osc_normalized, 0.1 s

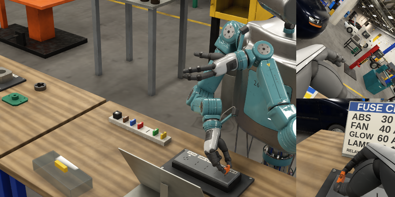R 415 84 86, -15 62 -77, 97 23 0, 12, tips 15 27 124, 15 64 125, 7 44 63. L 476 -43 442, 51 -85 -10, -84 -52 15, 96, tips 15 12 123, 21 -106 124, 4 -106 125. Base. Camera 1403 937 1035, -54 -70 -47, -79 61 0

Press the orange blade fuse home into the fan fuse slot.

[0.004, 0.004, -0.006, 0.000, 0.000, 0.000, 1.00, 0.000, 0.000, 0.000, 0.000, 0.000, 0.000, 0.000, 0.000, 0.000, 0.000, 0.000, 0.000, 0.000, 0.000, 0.000, -1.00, 0.000, 0.000, 0.000, 0.000, 0.000, 0.000, 0.000, 0.000, 0.000, 0.000, 0.000, 0.000]
